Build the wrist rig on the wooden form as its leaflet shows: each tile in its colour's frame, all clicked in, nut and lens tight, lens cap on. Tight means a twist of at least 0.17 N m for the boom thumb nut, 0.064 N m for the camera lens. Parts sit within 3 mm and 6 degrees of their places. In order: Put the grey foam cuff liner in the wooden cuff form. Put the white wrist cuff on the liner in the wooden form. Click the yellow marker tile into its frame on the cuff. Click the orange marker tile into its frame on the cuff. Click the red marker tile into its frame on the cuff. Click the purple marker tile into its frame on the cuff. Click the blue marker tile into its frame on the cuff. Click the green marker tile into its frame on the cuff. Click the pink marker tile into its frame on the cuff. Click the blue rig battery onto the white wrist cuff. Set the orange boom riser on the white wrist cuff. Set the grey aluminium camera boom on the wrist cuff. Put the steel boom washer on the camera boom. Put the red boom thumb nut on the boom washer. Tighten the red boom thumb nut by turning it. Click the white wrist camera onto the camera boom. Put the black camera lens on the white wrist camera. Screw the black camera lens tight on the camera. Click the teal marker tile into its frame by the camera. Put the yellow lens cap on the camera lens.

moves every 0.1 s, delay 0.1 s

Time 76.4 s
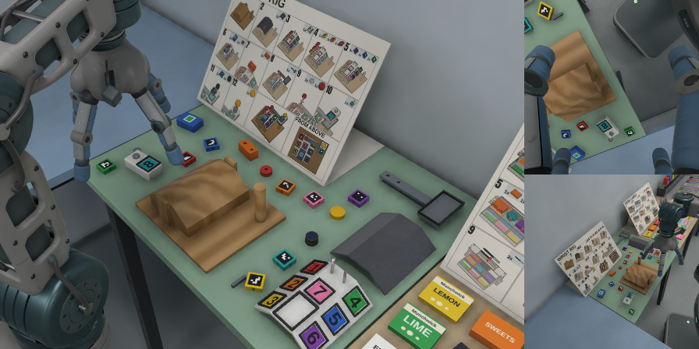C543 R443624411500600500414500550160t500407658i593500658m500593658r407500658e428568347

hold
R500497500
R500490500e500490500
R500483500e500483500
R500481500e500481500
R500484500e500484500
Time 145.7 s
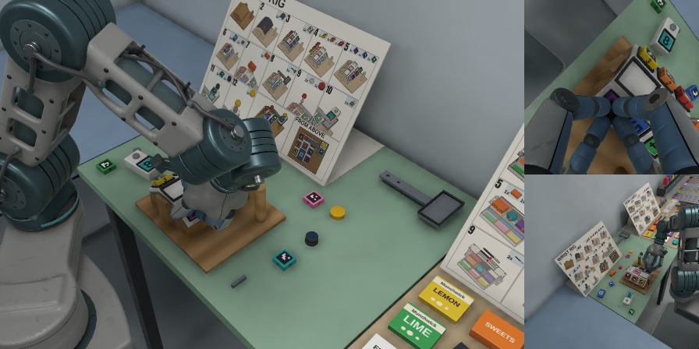C543 R466665415462582543575500566011t500485656i515500656m500515656r484500656e439568388

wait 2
R499502501500500500500t500503499i494500497m500494497r506500497
R500500500t500497500i502500499m500501499r499500499
Rt500489501i511500501m500510501r490500501
R501498500t500487502i514500502m500513502r487500502
R503490496499500499500t500489502
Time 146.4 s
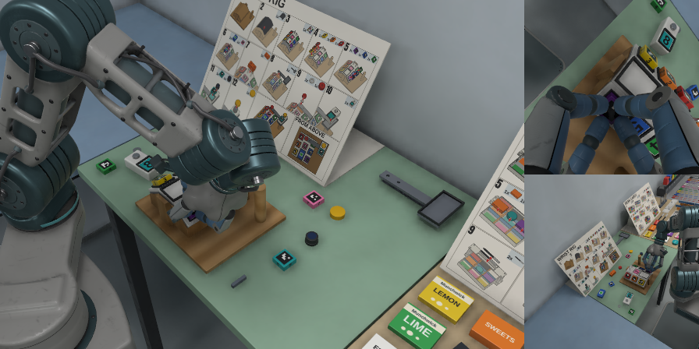C543 R466666415462582543575500566022t500479656i520500656m500520656r480500656e439568388

R506482493498499497500t500495501
R504476498492496490500
R499473507486492483500
R492476520484488479500
R489481531485484479500
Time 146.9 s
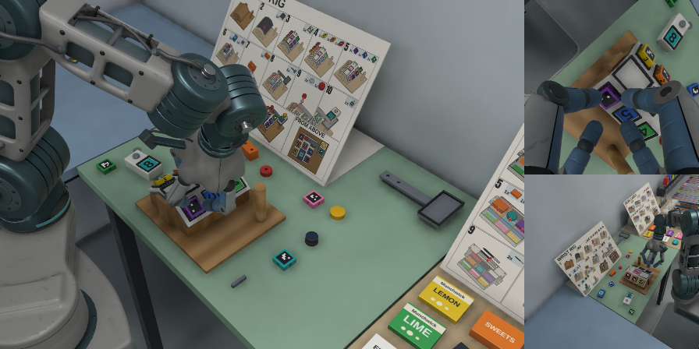C543 R467655415475593528569497572038t500471657i529500657m500528657r471500657e426563393

R488488542487482482500
R487495549489481485500
R490499552492480489500
R494499552494480492500
R499500552496481495500e509511524
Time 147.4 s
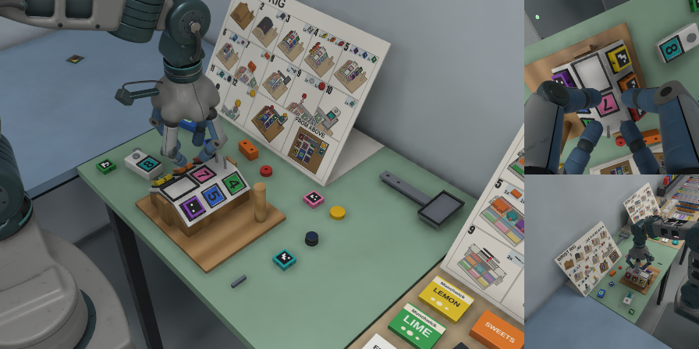C543 R462651438496600504539498592038t500471657i529500657m500528657r471500657e407562398

R502501552498481497500
R505502551500480498500
R509504550501480499500
R509511548501479500500
R508520543501478500500
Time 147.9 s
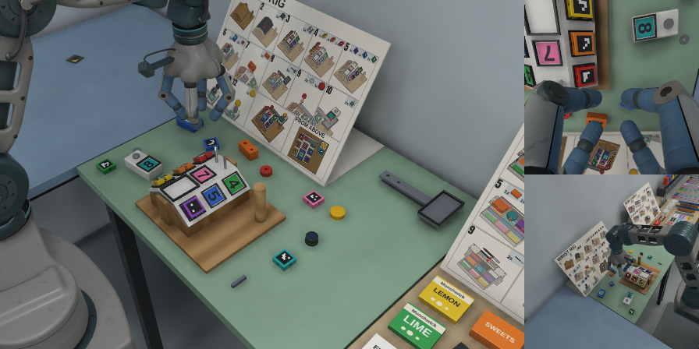C543 R465652466500600500503500600038t500471657i529500657m500528657r471500657e415568414

R506533532501479500500
R504541519501482500500
R502537509501488499500
R502528504501493499500
R501515501
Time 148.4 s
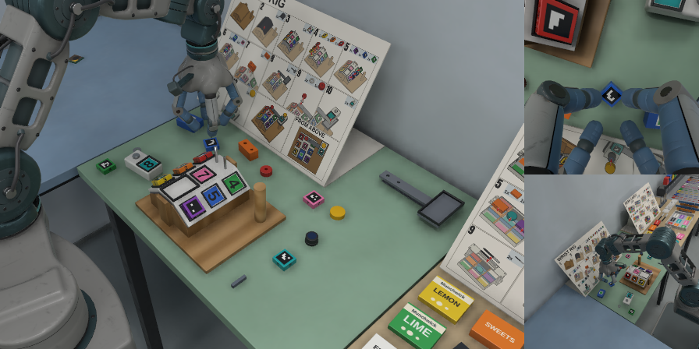C543 R467668478500600499473500596038t500471657i529500657m500528657r471500657e424577427

hold
hold
R500500499e498503499
hold
hold
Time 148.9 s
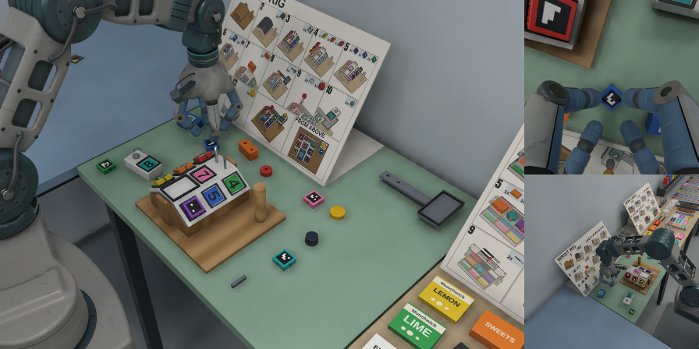C543 R467672478500600500471500596038t500471657i529500657m500528657r471500657e425578427

R500508499
R499516498
R499517499
R499514499
R500508499
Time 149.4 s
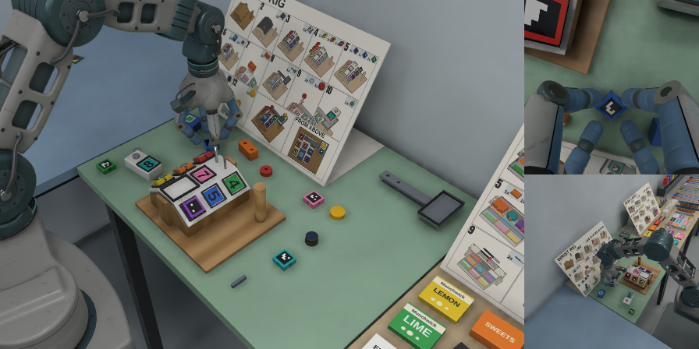C543 R467677478500600500471500596038t500471657i529500657m500528657r471500657e425580428

R500502500
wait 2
Rt500506500i494500500m500494500r506500500
Rt500512500i488500500m500488500r512500500
Rt500512500i488500500m500488500r512500500
Rt500503499i497500499m500497499r503500499
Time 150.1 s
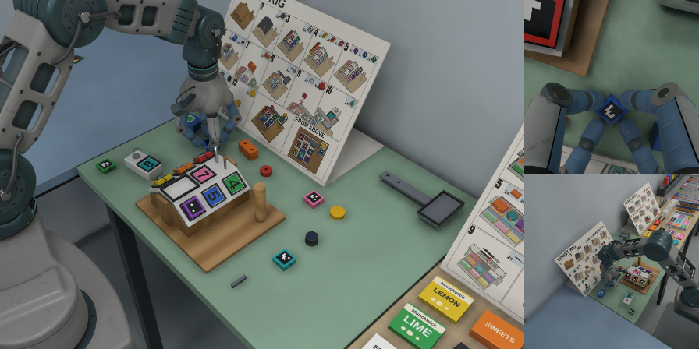C543 R467679478500600500471500596028t500477658i524500658m500524658r476500658e426581429

Rt500503498i495500497m500495497r505500497
Rt500507497i491500496m500489495r510500496
Ri489500496m500489496r511500496
Rt500506498i491500497m500491497r509500497
Rt500506498i491500496m500490496r509500496
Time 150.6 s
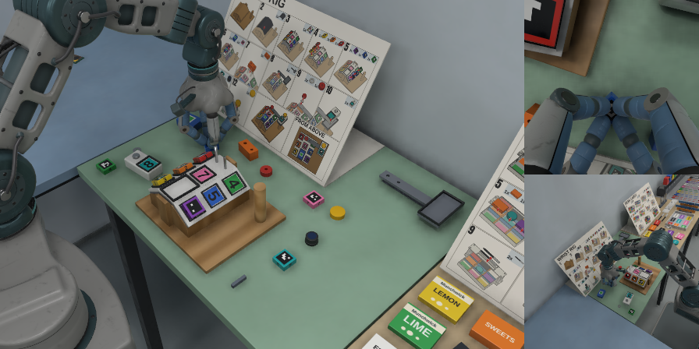C543 R467678478500600500471500596011t500485656i515500656m500515656r485500656e426580429

Rt500506497m500490495r510500495
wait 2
R500500500
R500499500
hold
R501496500
R501485499500499500500
R501473498500498500500
R501461494500496500500
